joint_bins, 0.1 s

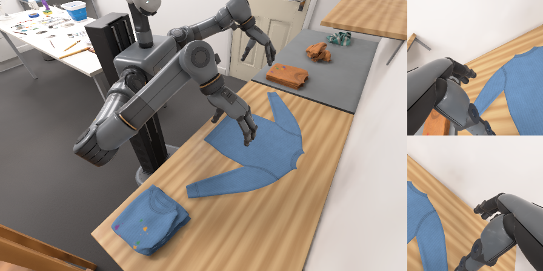R joints 36 86 0 126 80 -98 57, 500 -319 322, -3 3 -100, 98 -22 -3, 96, tips 17 -13 122, 29 106 123, 6 107 125, -18 107 121. L joints 77 71 -41 130 77 -98 72, 509 124 318, 0 0 -100, -100 0 0, 96, tips 17 13 122, 29 -106 123, 6 -107 125, -18 -107 121. Torso joints 563. Camera 561 -737 733, -23 64 -73, 95 31 -3

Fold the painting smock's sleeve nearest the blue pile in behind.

112 136 142 131 132 129 137 255 128 128 128 128 128 128 128 128 128 128 128 128 128 128 128 128 128 128 128 255 128 128 128 128 128 128 128 128 128 128 128 128 128
